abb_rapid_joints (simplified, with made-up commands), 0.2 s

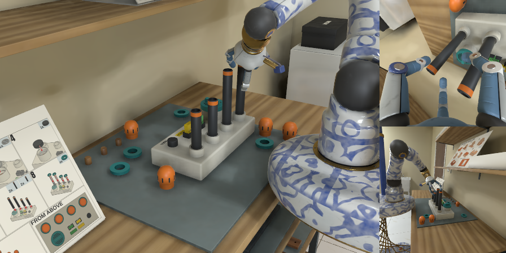R joints 80 51 108 146 -93 93 13, 400 -130 1061, 41 -59 -69, 60 75 -28, 66, tips 0 -36 147, 44 25 147, -32 20 148. Torso joints 560. Base. Camera -78 880 1433, 50 -74 -45, -84 -55 -2
MoveAbsJ [80.4,51.3,107.9,145.9,-92.6,93.3,13.1], v10, fine, tool0;
g_MoveTo 66.4;
Set_thumb [0.0,-36.0,146.6];
Set_index [43.5,24.8,146.8];
Set_middle [-32.0,19.8,147.8];
Set_torso [559.6];
Set_base [0.0,0.0,0.0];

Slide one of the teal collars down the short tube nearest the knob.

MoveAbsJ [80.2,50.8,109.1,145.9,-91.1,93.8,13.3], v40, fine, tool0;
g_MoveTo 68.6;
Set_thumb [0.0,-38.6,147.0];
Set_index [41.5,23.8,146.8];
Set_middle [-34.0,19.8,146.8];
Set_base [0.1,0.0,0.0];
